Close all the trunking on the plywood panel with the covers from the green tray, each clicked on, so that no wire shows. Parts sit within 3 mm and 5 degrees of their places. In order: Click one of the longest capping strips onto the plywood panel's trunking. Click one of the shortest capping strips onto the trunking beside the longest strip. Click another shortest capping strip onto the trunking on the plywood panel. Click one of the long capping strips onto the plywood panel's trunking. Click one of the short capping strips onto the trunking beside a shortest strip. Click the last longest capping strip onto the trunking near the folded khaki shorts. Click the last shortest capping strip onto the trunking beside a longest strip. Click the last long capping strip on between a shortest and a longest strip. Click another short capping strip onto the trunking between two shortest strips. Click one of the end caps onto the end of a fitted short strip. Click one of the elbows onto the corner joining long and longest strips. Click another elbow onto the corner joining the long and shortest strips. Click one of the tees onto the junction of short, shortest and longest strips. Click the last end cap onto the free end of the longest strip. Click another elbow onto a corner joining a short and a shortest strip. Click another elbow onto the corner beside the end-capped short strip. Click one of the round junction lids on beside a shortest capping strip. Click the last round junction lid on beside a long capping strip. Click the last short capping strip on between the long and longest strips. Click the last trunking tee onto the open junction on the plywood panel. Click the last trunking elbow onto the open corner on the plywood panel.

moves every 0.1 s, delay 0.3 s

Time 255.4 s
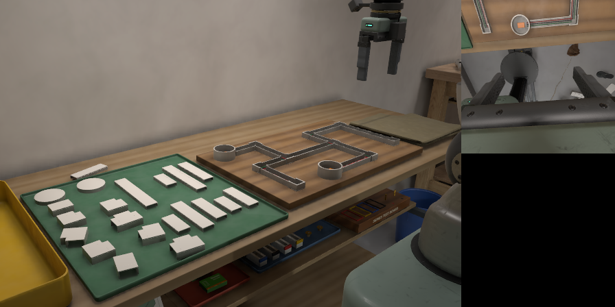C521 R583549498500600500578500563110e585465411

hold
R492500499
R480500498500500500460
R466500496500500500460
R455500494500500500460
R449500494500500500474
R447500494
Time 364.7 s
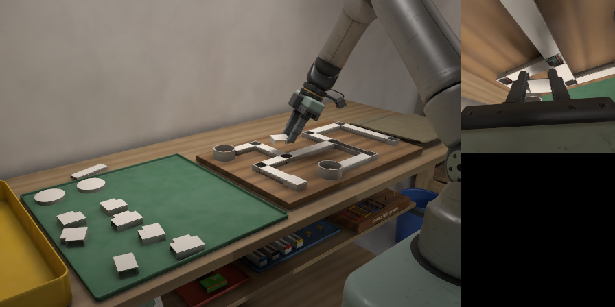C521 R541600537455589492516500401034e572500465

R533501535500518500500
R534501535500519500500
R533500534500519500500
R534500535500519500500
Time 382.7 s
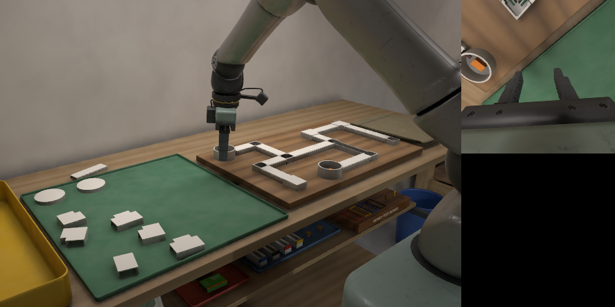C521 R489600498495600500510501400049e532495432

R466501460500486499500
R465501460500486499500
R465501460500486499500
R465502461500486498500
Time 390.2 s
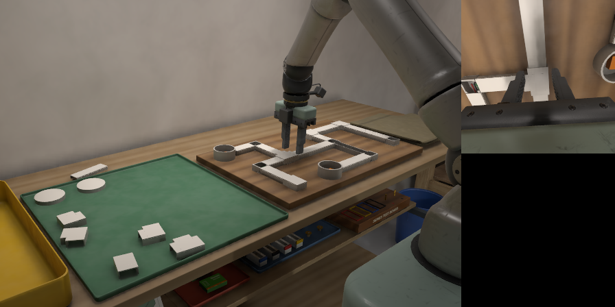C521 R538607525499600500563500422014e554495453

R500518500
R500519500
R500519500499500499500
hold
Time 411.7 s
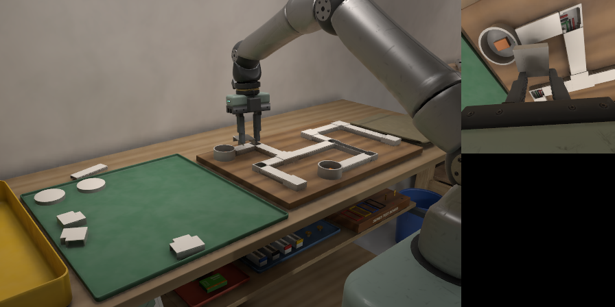C521 R514601532506599487588501547034e551513465

R509507515500492500500
R504505507
hold
hold
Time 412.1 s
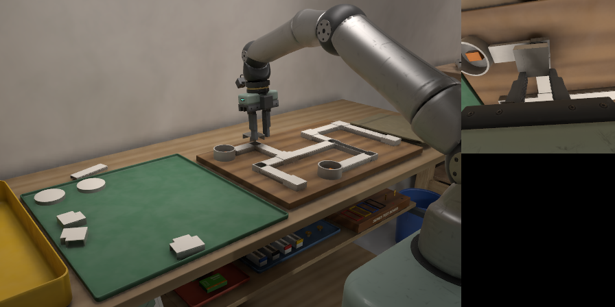C521 R520603543509599488578501562034e553522471

hold
R501503500
R502507499
R501510499
R500510499
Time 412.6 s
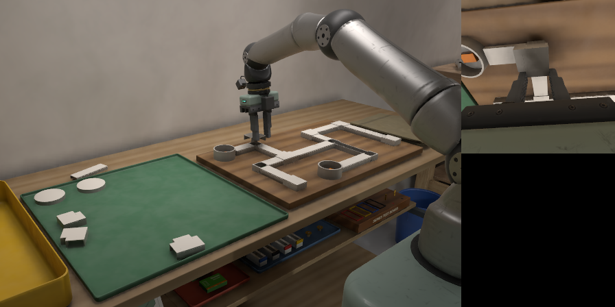C521 R521604544509599489578500563034e553523472

R500510500
R500512500
R500508500
hold
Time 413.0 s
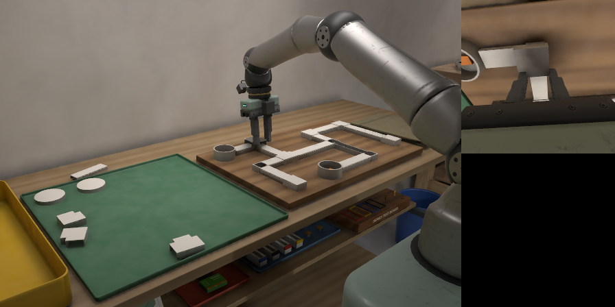C521 R521607544509599489578500563034e553524472

hold
R500500500500500500510
R500499500500500500508
R500492500
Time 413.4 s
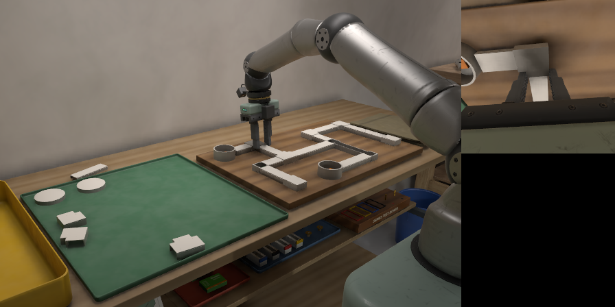C521 R521610544509599489578500563034e553525473

R499485502
R494488508
R489497513500500500472
R492506509
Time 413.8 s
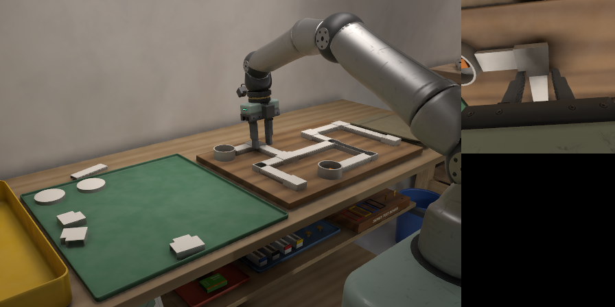C521 R521608544509599489578500563042e553524472

R497511503
R500517500
R500521500
R500522500
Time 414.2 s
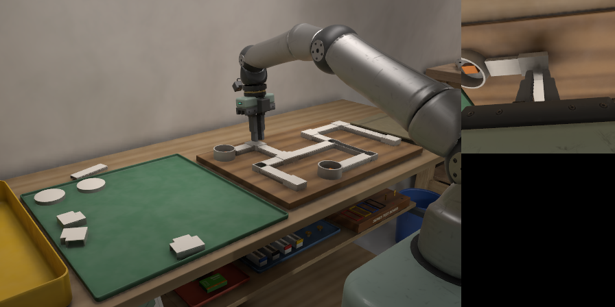C521 R518607548509599489578500563014e551532474

R500522500
hold
hold
R498501498499499499500
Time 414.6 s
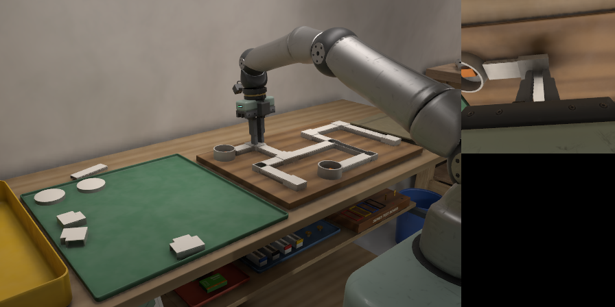C521 R518609547508599490578500563014e552532474

R494482493499497499500
R480475481500492501500
R469480470502487501535
R464492465501484501500
R463495464501483501500
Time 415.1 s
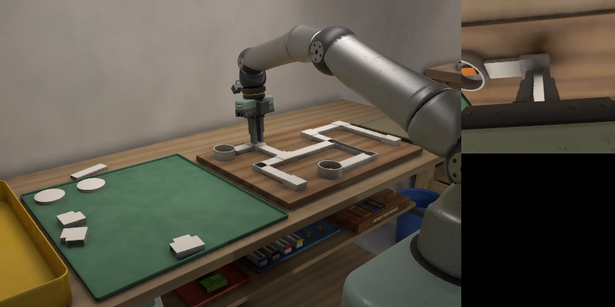C521 R516604545509599489576500565014e550526472

R464498464501483501500
R463500464501483501500
R463500464501483502500
R463500464500483502500
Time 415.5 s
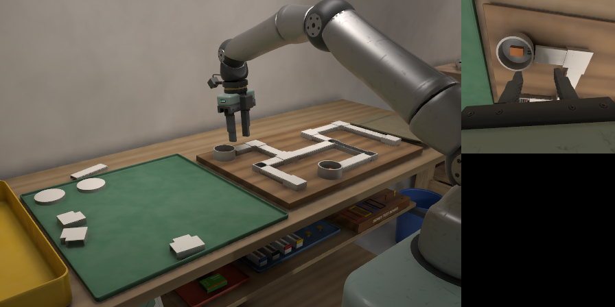C521 R500600530510599494558500582049e544515462

R464500464500483501500
R463500464500483501500
R463499464500484502500
R463500465500484502500
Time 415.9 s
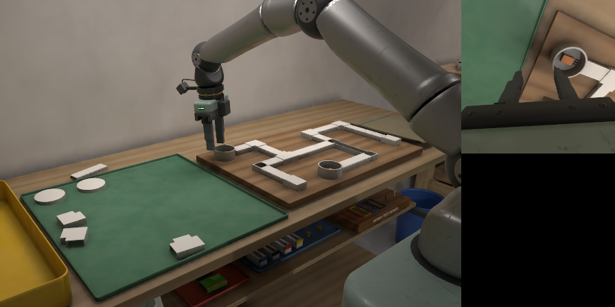C521 R484600514509600497535500594049e538510454

R463501465501483501500
R463501464500483501500
R463500464500483502500
R463500464500483502500
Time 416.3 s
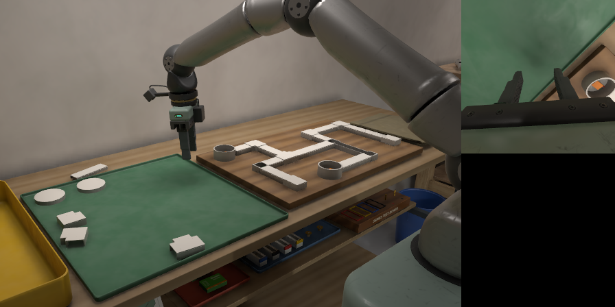C521 R468600498507600500510500600049e531510448

R463500463500483502500
R463500464499483502500
R463501464499483502500
R462502464500483501500
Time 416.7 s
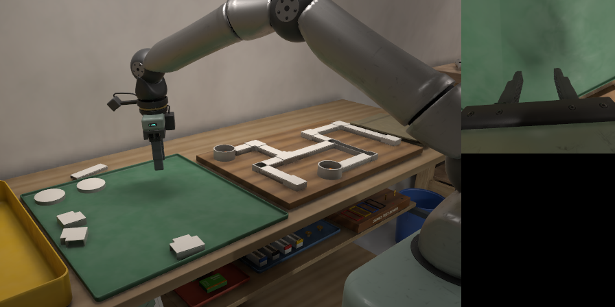C521 R452600482505600501483499599049e524512441

R463503464500483501500
R463504464499484502500
R466508467499485502500
R470512471499486501500
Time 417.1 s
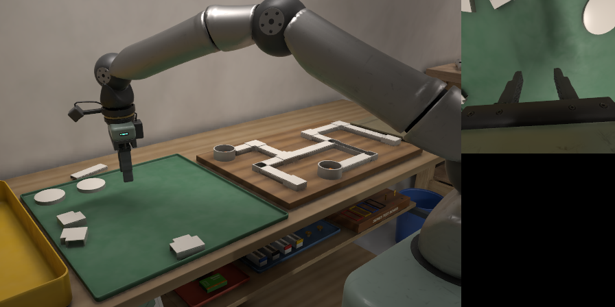C521 R435601466502600502458500591049e515520434

R479515480500490501500
R489515489500495501500
R496509496
hold
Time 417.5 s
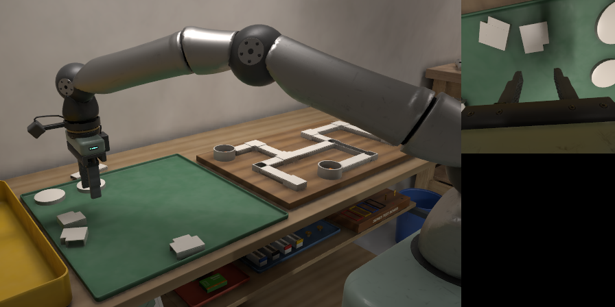C521 R422605452501600500439500580049e507531428

hold
hold
R500510501
R500519500499500500500
R500520500
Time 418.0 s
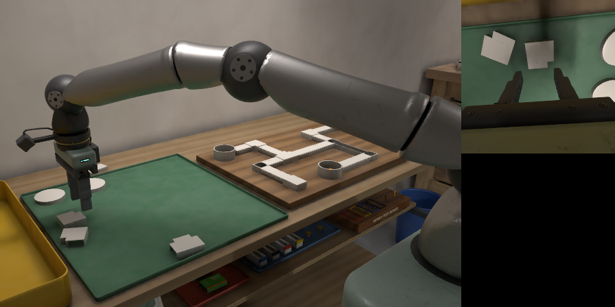C521 R420608450500600500437500578049e506533427

R500515500500500500500
R500509500
R500503500
hold
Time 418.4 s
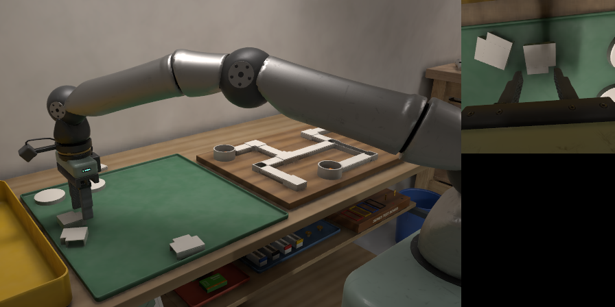C521 R420615450500600500437500578049e505537428

R500500500500500500478
R500500500
hold
hold
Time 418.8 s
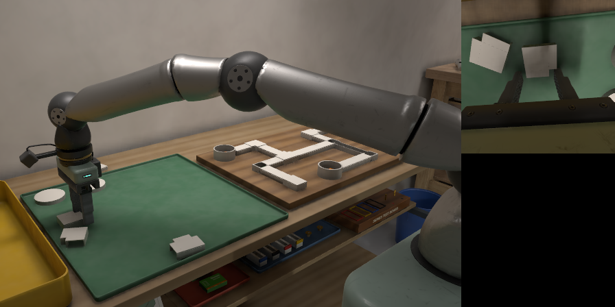C521 R420616450500600500437500578049e505538428

hold
hold
R501488501500500500504
R504476502500502500500
R517469508500507500500
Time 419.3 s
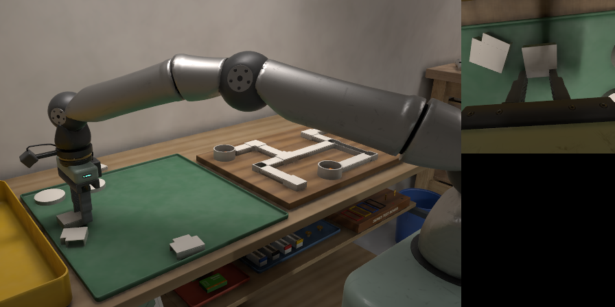C521 R420616450500600500437500578034e505538428

R530471515500513500500
R538477520500517500500
R541487521500518499500
R542494521499518499500
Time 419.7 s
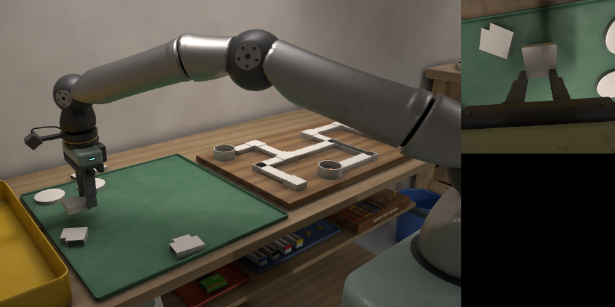C521 R427605454500600500446500584034e511523431

R542496521499518500500
R542498521500518500500e527475510
R542499521500518499500
R541500521500519499500
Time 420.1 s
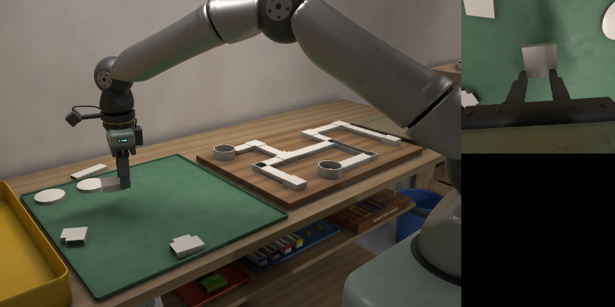C521 R445601463500600499471500596034e524507435

R541500522500519500500
R542500521500518500500
R542499521500518500500
R541500521500518500500
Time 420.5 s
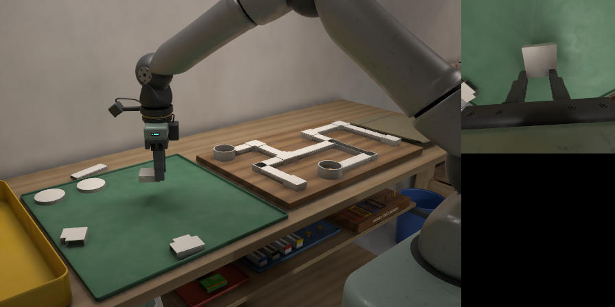C521 R463601473500600500499500600034e534498438

R542500522500518499500
R542500521500518499500
R542500521500518500500
R542500521500519500500
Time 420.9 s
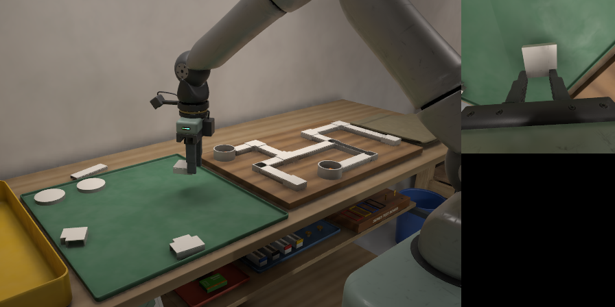C521 R482601482500600500527500596034e543491439

R541500521500519500500
R541501521500518500500
R541502521500518499500
R540503520500517499500
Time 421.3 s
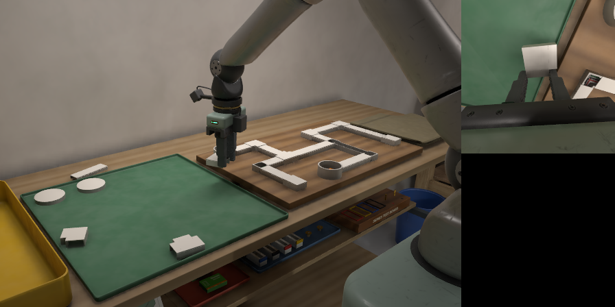C521 R500601492500600500553500585034e551487441

R536505518500516500500
R527507514500512500500
R517508509500507500500
R508505504
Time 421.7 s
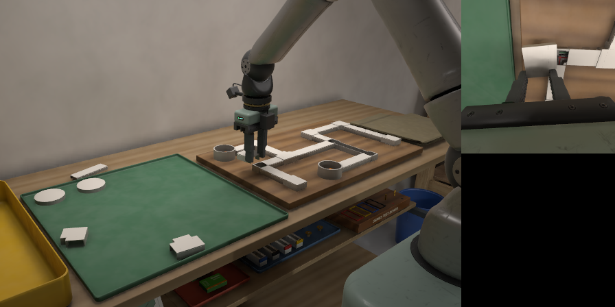C521 R517602501500600500573500568034e557486443

R502502501500501500500
hold
hold
R500504499
